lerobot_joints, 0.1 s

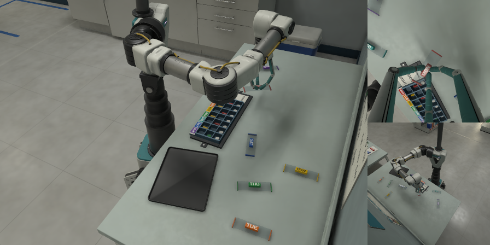R joints 96 33 -81 99 -89 98 -43, 508 -55 937, 1 0 -100, 33 -95 0, 12, tips 0 -18 199, 6 6 200, -9 6 198. Torso joints 283. Base. Camera 502 -1172 1744, -22 70 -68, 97 24 -7
{"j1.pos": 95.5, "j2.pos": 33.2, "j3.pos": -81.3, "j4.pos": 98.8, "j5.pos": -89.4, "j6.pos": 98.4, "j7.pos": -43.4, "grip.pos": 7, "thumb_x.pos": 0.0, "thumb_y.pos": -17.8, "thumb_z.pos": 199.4, "index_x.pos": 5.7, "index_y.pos": 5.6, "index_z.pos": 199.8, "middle_x.pos": -9.5, "middle_y.pos": 6.0, "middle_z.pos": 198.1, "t1.pos": 283.2, "forward.pos": 0.0, "left.pos": 0.0, "turn_left.pos": 0.0}

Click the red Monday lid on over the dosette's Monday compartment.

{"j1.pos": 95.4, "j2.pos": 39.2, "j3.pos": -81.3, "j4.pos": 110.4, "j5.pos": -87.0, "j6.pos": 98.3, "j7.pos": -21.6, "grip.pos": 0, "thumb_x.pos": 0.0, "thumb_y.pos": -13.0, "thumb_z.pos": 198.1, "index_x.pos": 1.1, "index_y.pos": 0.1, "index_z.pos": 197.6, "middle_x.pos": -8.3, "middle_y.pos": 5.1, "middle_z.pos": 197.6, "t1.pos": 283.6, "forward.pos": 0.0, "left.pos": -0.2, "turn_left.pos": 0.0}
